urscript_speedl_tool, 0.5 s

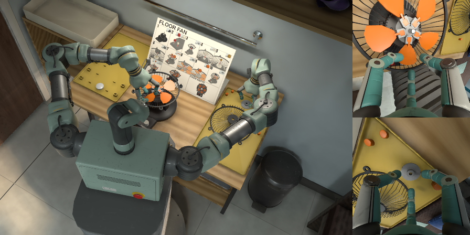R 427 1337 985, 0 100 0, 94 0 -34, 50, tips 0 -33 147, 29 16 146, -28 16 147. L -63 1217 910, 36 93 -7, 93 -35 9, 41, tips 0 28 147, 25 -14 147, -25 -15 146. Base. Camera 2167, 4 84 54, 100 -5 0

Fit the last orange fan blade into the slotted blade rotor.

speedl(in_tool([0.000, 0.000, 0.000, 0.00, 0.00, 0.00]), a=5) # right
rq_move(165) # right
set_thumb([0.000, 0.000, 0.000]) # right
set_index([0.000, 0.000, 0.000]) # right
set_middle([0.000, 0.000, 0.000]) # right
speedl(in_tool([0.013, -0.010, 0.010, 0.04, -0.14, 0.37]), a=5) # left
rq_move(182) # left
set_thumb([0.000, 0.000, 0.000]) # left
set_index([0.000, 0.000, 0.000]) # left
set_middle([0.000, 0.000, 0.000]) # left
set_base([0.000, 0.000, 0.000])
